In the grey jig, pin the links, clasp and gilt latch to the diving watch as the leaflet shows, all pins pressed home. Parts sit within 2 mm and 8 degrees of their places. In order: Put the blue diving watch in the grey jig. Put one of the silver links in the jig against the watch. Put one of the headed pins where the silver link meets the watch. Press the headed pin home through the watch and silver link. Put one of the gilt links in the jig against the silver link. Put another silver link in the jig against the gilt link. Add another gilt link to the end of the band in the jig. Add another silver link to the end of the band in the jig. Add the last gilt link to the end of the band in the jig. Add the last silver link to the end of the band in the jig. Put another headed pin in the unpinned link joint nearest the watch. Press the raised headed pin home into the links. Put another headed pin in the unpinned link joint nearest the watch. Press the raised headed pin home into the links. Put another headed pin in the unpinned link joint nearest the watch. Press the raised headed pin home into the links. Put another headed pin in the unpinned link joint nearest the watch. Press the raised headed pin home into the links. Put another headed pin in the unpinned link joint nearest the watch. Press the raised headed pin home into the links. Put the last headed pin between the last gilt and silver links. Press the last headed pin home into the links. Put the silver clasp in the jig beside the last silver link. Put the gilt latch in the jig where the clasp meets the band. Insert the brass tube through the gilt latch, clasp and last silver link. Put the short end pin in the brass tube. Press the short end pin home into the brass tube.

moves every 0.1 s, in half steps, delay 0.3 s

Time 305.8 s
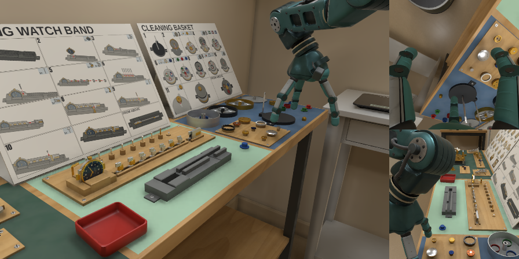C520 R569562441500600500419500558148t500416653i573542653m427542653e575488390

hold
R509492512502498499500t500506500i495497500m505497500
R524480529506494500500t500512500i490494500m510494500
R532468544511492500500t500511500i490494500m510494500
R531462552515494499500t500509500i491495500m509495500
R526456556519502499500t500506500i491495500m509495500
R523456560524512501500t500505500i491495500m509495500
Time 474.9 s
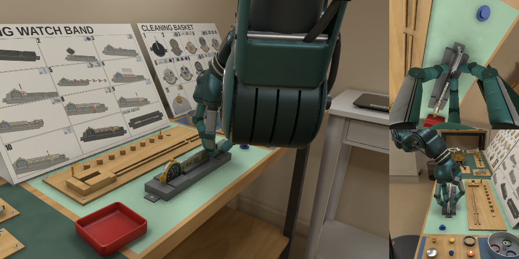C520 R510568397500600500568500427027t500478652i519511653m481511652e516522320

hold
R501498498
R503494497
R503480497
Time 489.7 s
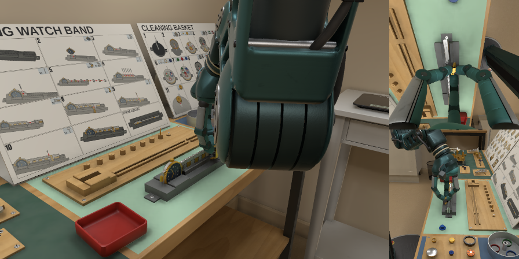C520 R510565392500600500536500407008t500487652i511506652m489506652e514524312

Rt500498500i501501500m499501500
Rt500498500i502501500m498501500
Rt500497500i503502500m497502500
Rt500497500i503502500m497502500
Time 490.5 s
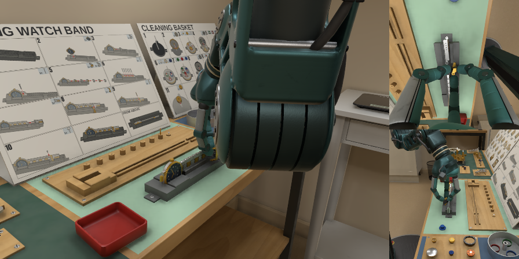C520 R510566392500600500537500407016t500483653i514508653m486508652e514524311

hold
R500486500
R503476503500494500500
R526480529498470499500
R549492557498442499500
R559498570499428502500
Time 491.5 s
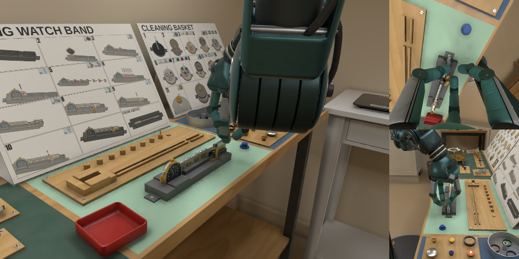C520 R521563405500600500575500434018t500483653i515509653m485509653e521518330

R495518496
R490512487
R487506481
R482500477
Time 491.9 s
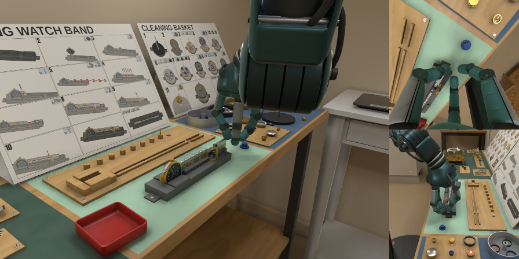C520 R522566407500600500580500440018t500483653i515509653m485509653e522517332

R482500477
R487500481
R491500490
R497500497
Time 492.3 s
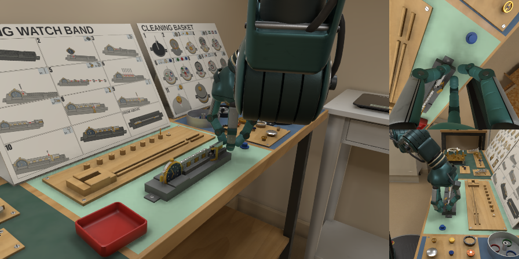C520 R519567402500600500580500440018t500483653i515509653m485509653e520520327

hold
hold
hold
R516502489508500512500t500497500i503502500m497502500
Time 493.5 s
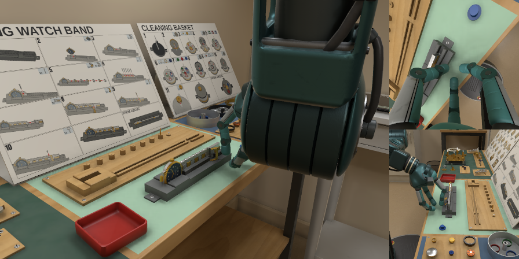C520 R521571390468592523574540445024t500480653i518510653m482510653e521524311

R490502502
R491500505
R492500508
R492500508
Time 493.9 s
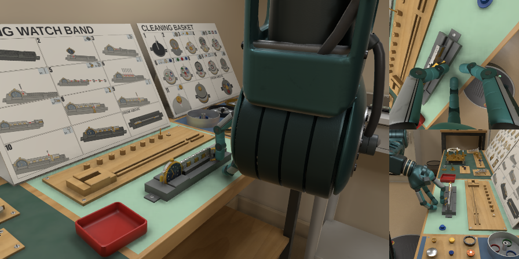C520 R517572388462588528571547447024t500480653i518510653m482510653e519525305

R491500505
R494500504
R497500503
hold
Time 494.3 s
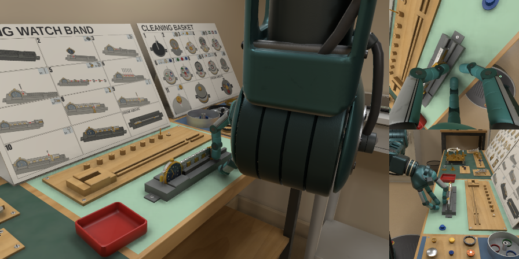C520 R515572389462588528571547447024t500480653i518510653m482510653e519525306

hold
hold
R503496499
R504488495497500497500t500503500i497498500m503498500
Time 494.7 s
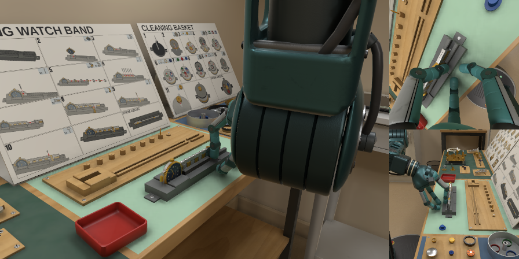C520 R515572390462588528571547447024t500480653i518510653m482510653e519525306

R498464499484500478500t500502499i498499499m502499499
R485442509470498458500
R466444518464500449500t500503500i497498500m503498500
R454462521463502451500t500501500i499499500m501499500
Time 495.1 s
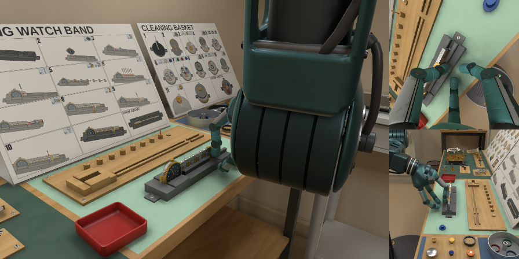C520 R515571389465590526572544446022t500481653i517510653m483510653e519525306

R467480516477502468500
R488492508
R501500498498500499500t500501500i499500500m501500500
R502500496t500501500
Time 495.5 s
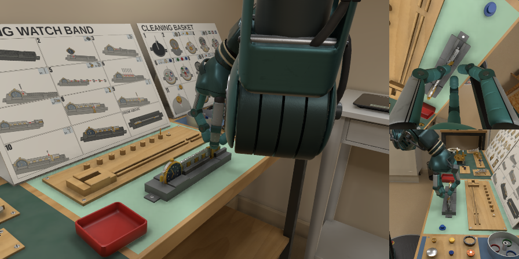C520 R509561392498600502580502440017t500483652i514508652m486508652e517523316

hold
hold
hold
Rt500501501
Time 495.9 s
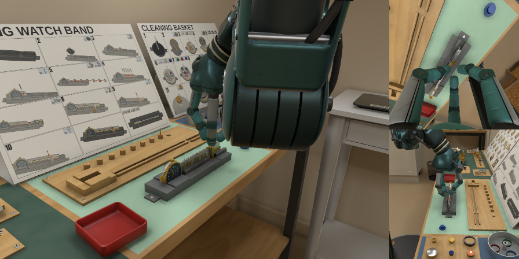C520 R509561392500600500580500440016t500484652i514508652m486508652e516522319

R499500497t500493501i506503501m494503501
R497502497
R493506495i505503500m495503500
R492512494
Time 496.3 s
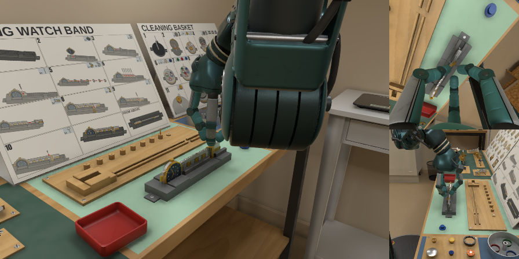C520 R509561392500600500580500440015t500484652i514508652m486508652e516522319

R492514494
R495514496
R499514497
R501512498
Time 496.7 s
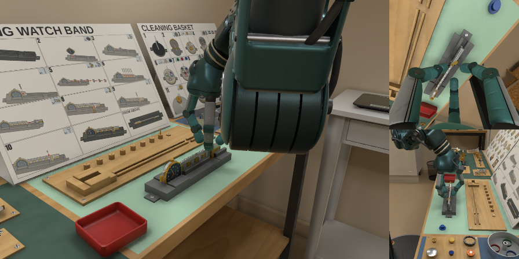C520 R507563391500600500580500440028t500477653i519511652m481511652e516523318

R501512498
R501512498
R501510498
R503504497
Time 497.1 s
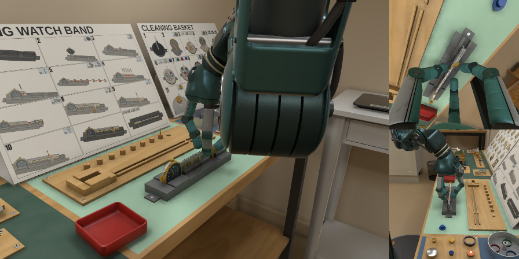C520 R507566391500600500580500440029t500477653i520511652m480511652e516523316

hold
R503498497
R503500497
hold
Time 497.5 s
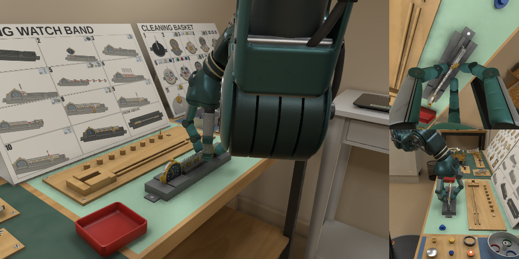C520 R507567390500600500580500440029t500477653i520511652m480511652e516523315

hold
hold
hold
R497498501
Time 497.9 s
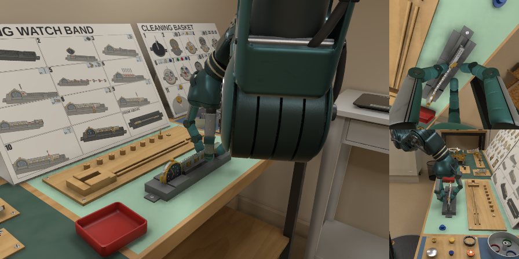C520 R508567390500600500580500440029t500477653i520511652m480511652e516523315

R497498503
R497498503
R497490501
R499480502t500503499i498499500m502499500
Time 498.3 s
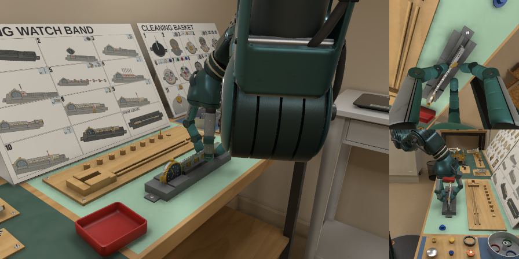C520 R508567390500600500580500440029t500477653i520511652m480511652e516523315

R502476501t500502499i499499500m501499500
R504476502t500502500
R503484499t500501500
Ri499500500m501500500
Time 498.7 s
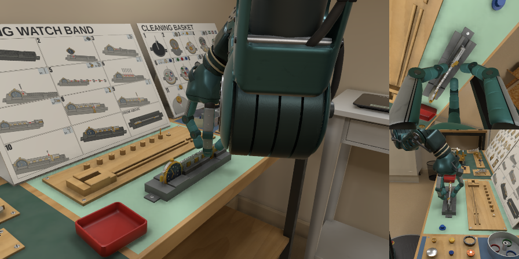C520 R507564390500600500580500440027t500478652i519511652m481511652e516523316

R500500500
hold
hold
R509500519500474500500t500502500i498499500m502499500
R518502539500448500500t500501500i499499500m501499500
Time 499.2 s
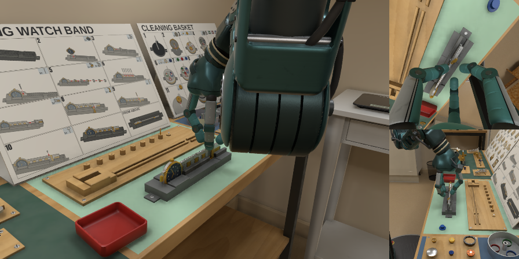C520 R508561390500600500580500440025t500480652i518510652m482510652e516523317

R521506551500436500500
R521512551500440500500
R513516534499462502500t500501500i499499500m501499500
R504516511t500502500
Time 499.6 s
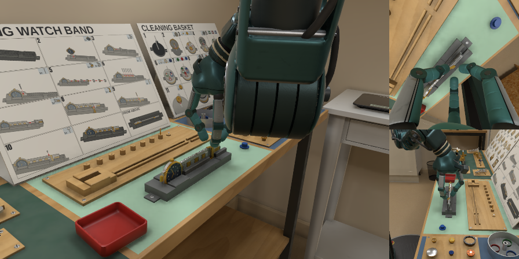C520 R511562397501600500594500467022t500481652i517510652m483510652e518520327

R499516497t500501500
R499514497t500501500
R500510500i499499500m501499500
hold
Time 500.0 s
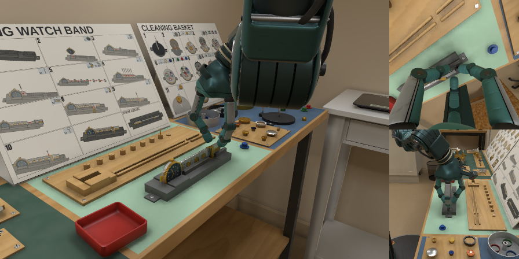C520 R512566401500600500599500483020t500482652i516509652m484509652e520517334

R500502500t500504500i496498500m504498500
Rt500505500
Rt500505500i496498500m504498500
Rt500505500i496498500m504498500
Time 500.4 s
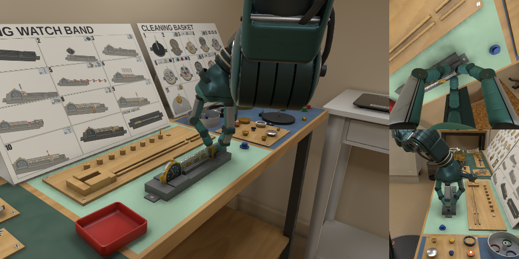C520 R512567401500600500599500483018t500483652i515509652m485509652e520517334

Rt500505500i496498500m502499500
Rt500499500i496498500m499500500
Rt500502499i499499499m503498499
hold
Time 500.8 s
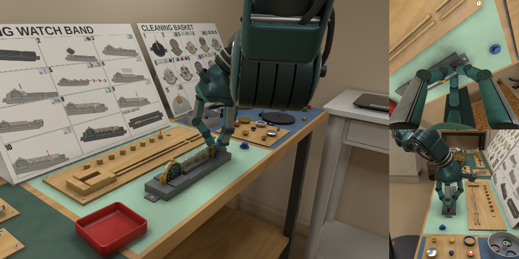C520 R512567401500600500599500483008t500489653i510506653m488507653e520517333

hold
hold
R501500498
hold
